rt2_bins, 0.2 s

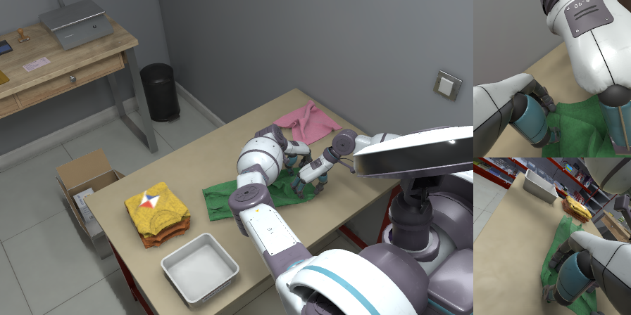R 573 -322 24, 6 1 -100, 45 89 4, 39, tips 21 28 153, 29 88 154, 6 88 155. L 688 -377 23, -1 -4 -100, 13 99 -4, 36, tips 20 -30 153, 30 -86 155, 6 -86 154. Base. Camera -140 536 1307, 57 -42 -70, -63 -77 -5

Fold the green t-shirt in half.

0 128 128 128 128 128 128 172 128 128 128 128 128 128 128 128 127 128 128 128 128 128 128 178 128 128 128 128 129 128 128 129 128 128 128 128
